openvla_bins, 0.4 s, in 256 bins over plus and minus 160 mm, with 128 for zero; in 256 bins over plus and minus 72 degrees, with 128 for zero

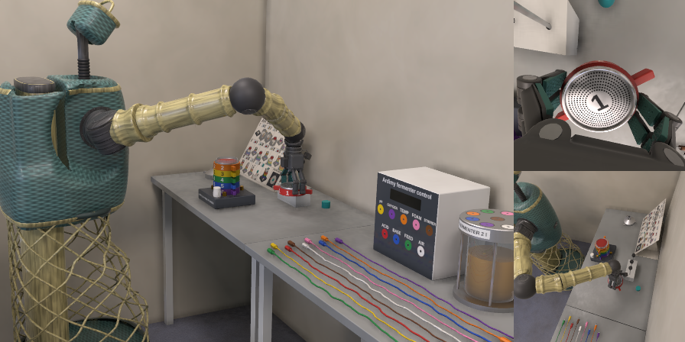R 141 71 2661, -1 97 24, 34 23 -91, 106. Base. Camera 780, 2 -97 -23

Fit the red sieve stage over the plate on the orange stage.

74 75 146 128 148 134 218 128 128 128
